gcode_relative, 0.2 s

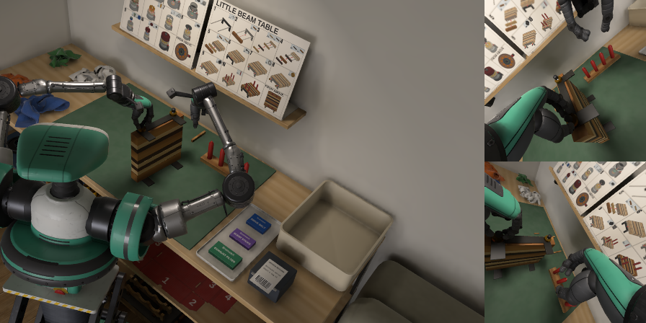R 539 -246 1160, 0 0 -100, 97 24 0, 26, tips 15 26 125, 24 68 126, 7 68 125, -10 41 66, -21 39 60. L 533 -55 1097, 0 0 -100, -87 50 0, 16, tips 15 -29 124, 24 -60 125, 6 -60 125, -10 -42 56, -22 -41 51. Base. Camera -799 -521 2232, 74 5 -67, 19 -97 14

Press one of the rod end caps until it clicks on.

T1 G91 G1 X0.0 Y0.0 Z0.0 A0.0 B0.0 C0.0 S26.2
T2 G91 G1 X0.0 Y0.0 Z0.0 A0.0 B0.0 C0.0 S27.1
T2 M100 (thumb) 0.0 -2.8 0.0
T2 M100 (ring) 0.0 0.0 4.0
T2 M100 (little) -1.0 0.0 3.0
